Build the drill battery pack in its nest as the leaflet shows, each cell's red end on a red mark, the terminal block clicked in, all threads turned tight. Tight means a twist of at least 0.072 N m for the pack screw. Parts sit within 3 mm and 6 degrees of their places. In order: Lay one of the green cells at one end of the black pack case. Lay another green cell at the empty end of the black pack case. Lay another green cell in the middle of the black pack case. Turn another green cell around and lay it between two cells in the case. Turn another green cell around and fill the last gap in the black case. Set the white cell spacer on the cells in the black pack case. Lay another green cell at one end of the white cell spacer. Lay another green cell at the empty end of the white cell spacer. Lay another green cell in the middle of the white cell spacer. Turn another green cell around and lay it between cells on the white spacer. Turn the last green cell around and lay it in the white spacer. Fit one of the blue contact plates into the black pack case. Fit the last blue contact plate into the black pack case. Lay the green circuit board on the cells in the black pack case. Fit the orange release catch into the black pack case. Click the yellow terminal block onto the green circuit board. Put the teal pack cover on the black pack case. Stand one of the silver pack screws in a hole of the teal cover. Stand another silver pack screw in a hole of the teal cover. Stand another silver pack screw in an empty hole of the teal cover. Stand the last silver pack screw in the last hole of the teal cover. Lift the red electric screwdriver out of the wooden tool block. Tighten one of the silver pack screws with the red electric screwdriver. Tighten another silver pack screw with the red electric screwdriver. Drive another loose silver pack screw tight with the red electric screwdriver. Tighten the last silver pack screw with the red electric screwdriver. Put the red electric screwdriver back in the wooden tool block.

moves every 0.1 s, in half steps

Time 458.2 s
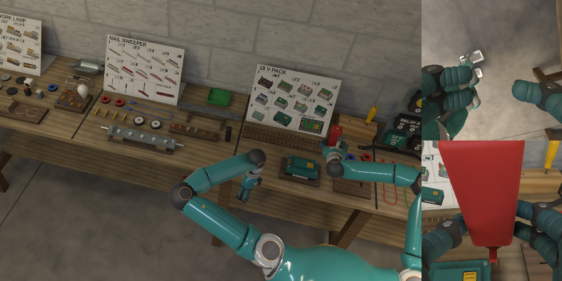C549 R650805522527539588596499471035t500473646i512525646m488525646e693756433 L556826468500600501556499583033t500526629i512476631m488476631e492770425

Rt500538482i500469487 B550479499
B555476499
B559475500
B562474500
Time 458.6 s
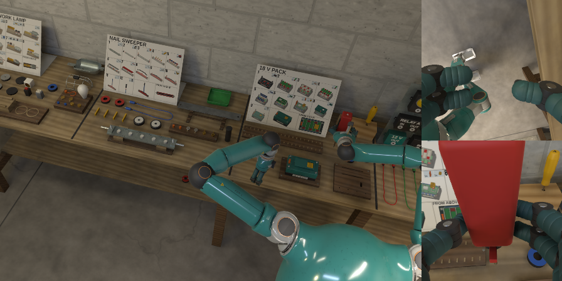C549 R666805544527539588596499471035t500473646i512525646m488525646e708756454 L572826489500600501556499583033t500526629i512476631m488476631e507770446

B563474500
B561475500
B559475500
B555476499
